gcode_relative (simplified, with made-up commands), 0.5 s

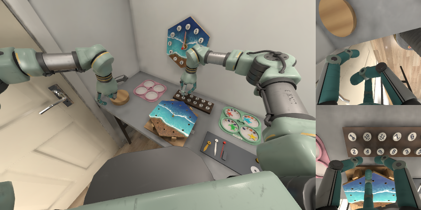R 591 -268 91, 0 0 -100, -95 -31 0, 32, tips 0 -23 146, 21 12 147, -21 13 147. L 519 176 151, 10 17 -98, -49 -85 -19, 46, tips 0 -28 102, 28 -16 147, -28 -16 147. Base. Camera 104 -12 560, 64 -10 -76, -15 -99 0

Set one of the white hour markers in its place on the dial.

T1 G91 G1 X3.6 Y-1.5 Z-18.3 A0.0 B0.0 C0.0 S33.1
T2 G91 G1 X-0.1 Y0.0 Z0.0 A0.0 B0.0 C0.0 S45.8
